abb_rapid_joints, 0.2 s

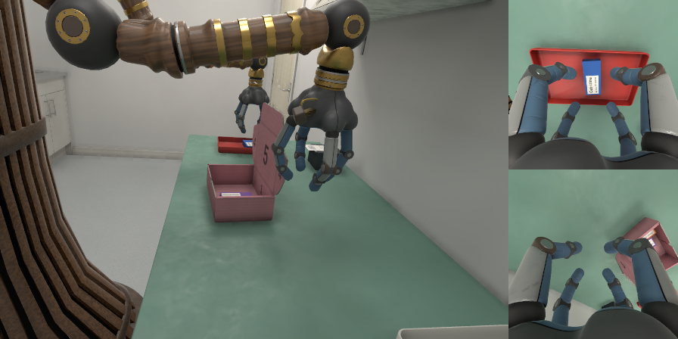R joints 20 23 -20 82 14 -105 -93, 689 -278 1043, -3 10 -99, -8 99 11, 64, tips 0 -42 179, 41 0 179, 0 41 179, -42 0 179. L joints 18 22 4 70 -1 -92 -155, 664 465 956, 0 -1 -100, 67 74 -1, 90, tips 0 55 179, 55 0 179, 0 -55 179, -55 0 179. Torso joints 690. Base. Camera 483 -849 1266, 15 92 -36, 99 -12 9
T_ROB_R: MoveAbsJ [20.4,23.0,-19.9,81.7,14.0,-104.9,-93.2], vmax, fine, tool0;
T_ROB_R: g_MoveTo 63.8;
T_ROB_R: Set_thumb [0.0,-41.9,179.0];
T_ROB_R: Set_index [41.4,-0.2,178.8];
T_ROB_R: Set_middle [-0.2,41.5,178.8];
T_ROB_R: Set_ring [-41.5,-0.1,178.8];
T_ROB_L: MoveAbsJ [18.3,22.3,4.4,69.6,-1.3,-91.9,-154.5], vmax, fine, tool0;
T_ROB_L: g_MoveTo 90.3;
T_ROB_L: Set_thumb [0.0,55.3,178.7];
T_ROB_L: Set_index [55.0,-0.2,179.0];
T_ROB_L: Set_middle [0.4,-54.6,179.3];
T_ROB_L: Set_ring [-55.0,0.1,179.0];
Set_torso [690.3];
Set_base [0.0,0.0,0.0];

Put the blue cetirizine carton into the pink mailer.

T_ROB_R: g_MoveTo 63.9;
T_ROB_R: Set_thumb [0.0,-41.7,179.0];
T_ROB_R: Set_index [41.5,-0.2,178.7];
T_ROB_R: Set_middle [-0.2,41.9,178.8];
T_ROB_R: Set_ring [-41.9,-0.1,178.8];
T_ROB_L: MoveAbsJ [18.4,22.4,4.5,67.2,-1.4,-89.7,-153.7], vmax, fine, tool0;
T_ROB_L: g_MoveTo 89.4;
T_ROB_L: Set_thumb [0.0,55.2,179.0];
T_ROB_L: Set_index [54.0,-0.2,179.0];
T_ROB_L: Set_middle [0.4,-54.6,178.3];
T_ROB_L: Set_ring [-54.0,0.1,179.0];
